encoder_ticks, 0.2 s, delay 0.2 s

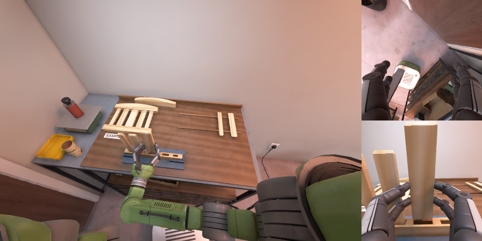R joints -73 -19 55 50 55 107 -30, 430 94 155, 96 -26 0, -26 -96 0, 43, tips 19 -29 146, 18 30 146, -18 30 146, -18 -29 146. L joints 97 -5 82 37 116 153 -138, 25 646 160, 0 0 -100, 92 39 -1, 126, tips 18 74 147, 18 -74 147, -18 -74 147, -18 74 147. Torso joints 783. Base. Camera 106 -8 744, 62 -10 -78, -15 -99 0
1216,1828,2669,2622,2679,3270,1708,43,19,-29,146,18,30,146,-18,30,146,-18,-29,146,3150,1992,2980,2474,3365,3784,475,126,18,74,147,18,-74,147,-18,-74,147,-18,74,147,783,0,0,2048

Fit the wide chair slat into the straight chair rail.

1221,1844,2646,2602,2680,3263,1729,28,19,5,131,18,-16,123,-18,-16,123,-18,16,123,3151,1992,2980,2474,3365,3784,475,126,18,74,147,18,-74,147,-18,-74,147,-18,74,147,783,0,0,2048
